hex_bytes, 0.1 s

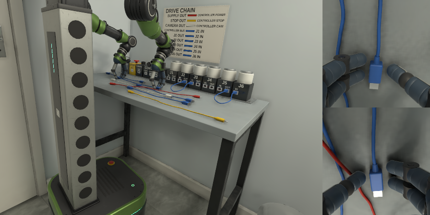R -3 226 1046, 4 100 -3, 62 0 79, 26, tips 0 -22 145, 12 21 146, -12 22 146. L -260 226 1249, -4 100 3, -62 0 -78, 26, tips 0 22 145, 12 -20 146, -12 -21 147. Base. Camera 1062, 3 32 95, 100 -8 0

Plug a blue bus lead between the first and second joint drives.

800800800800800800C6D800800800800800800800800800800800800800800800C78800800800800800800800800800800800800
